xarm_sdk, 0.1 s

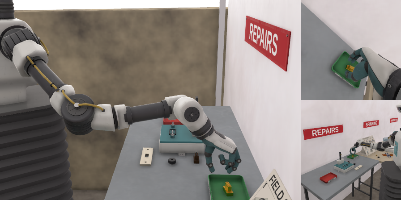R 473 -662 71, 0 0 -100, 90 -44 0, 35, tips 15 22 124, 24 71 126, 6 72 125, -10 40 66, -21 39 59. Base. Camera -153 -1356 591, 46 83 -31, 87 -49 -2
arm.set_servo_cartesian([472.9, -661.5, 70.7, 179.9, -0.2, 64.0])
arm.set_gripper_position(307)
arm.move_thumb(15.2, 21.7, 123.9)
arm.move_index(23.5, 71.2, 125.6)
arm.move_middle(6.2, 71.6, 125.2)
arm.move_ring(-9.7, 39.8, 66.2)
arm.move_little(-21.4, 38.9, 59.4)
base.move(0.0, 0.0, 0.0)

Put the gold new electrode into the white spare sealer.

arm.set_servo_cartesian([466.0, -690.9, 72.4, 179.8, 0.0, 65.2])
arm.set_gripper_position(306)
arm.move_thumb(15.2, 21.6, 124.2)
arm.move_index(23.5, 70.9, 124.9)
arm.move_middle(6.1, 71.8, 125.4)
arm.move_ring(-9.8, 39.9, 65.6)
arm.move_little(-21.1, 39.0, 58.5)
base.move(0.1, -0.1, 0.0)
